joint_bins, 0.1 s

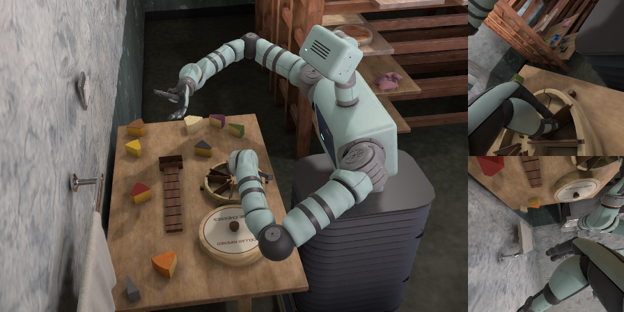R joints 88 78 -71 101 7 30 -53, 613 -124 324, 74 57 36, -38 80 -47, 81, tips 13 -10 103, 18 89 104, 3 90 105. L joints 72 43 -61 121 106 -69 -2, 353 -26 61, -3 -9 -100, 27 96 -10, 0, tips 13 -32 105, 14 -43 106, 5 -37 54. Torso joints 175. Base. Camera 550 1127 1098, -9 -78 -62, -99 13 -2

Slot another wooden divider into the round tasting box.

126 119 130 120 161 113 154 255 128 128 128 128 128 128 128 128 128 128 128 128 128 128 128 128 0 128 128 128 128 128 128 128 128 128 128 128 128 128
